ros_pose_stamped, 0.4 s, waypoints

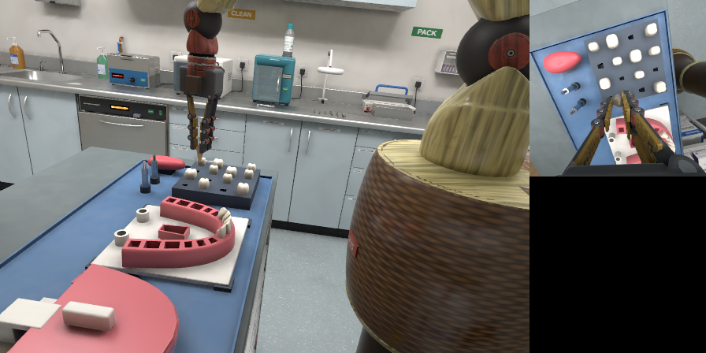R 551 -236 151, 0 -1 -100, -95 32 -1, 19. Base. Camera 415 565 404, -4 -92 -38, -100 0 10
pose: {position: {x: 0.5506, y: -0.2361, z: 0.1507}, orientation: {x: 0.582, y: -0.813, z: 0.006, w: 0.001}}
gripper: {position: 0.0187}
base: {forward: 0.0000, left: 0.0000, turn_left: 0.000}

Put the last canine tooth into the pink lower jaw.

pose: {position: {x: 0.5113, y: -0.0910, z: 0.1501}, orientation: {x: 0.458, y: -0.889, z: 0.000, w: -0.002}}
gripper: {position: 0.0000}
